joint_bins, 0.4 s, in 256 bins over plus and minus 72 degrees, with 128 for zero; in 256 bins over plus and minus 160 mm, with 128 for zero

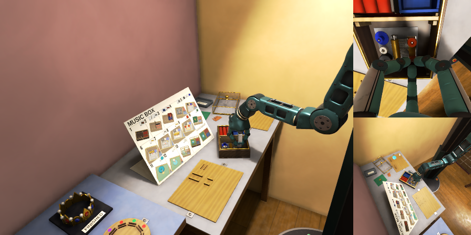R joints 63 6 87 9 -54 166, 278 -354 45, 0 0 -100, -62 78 0, 7, tips 0 -13 151, 11 6 151, -9 5 150. Torso joints 822. Base. Camera 727 496 734, -17 -86 -48, -96 25 -10

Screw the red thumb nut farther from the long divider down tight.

136 133 124 161 109 71 28 128 125 129 131 130 129 124 130 129 128 128 128 128
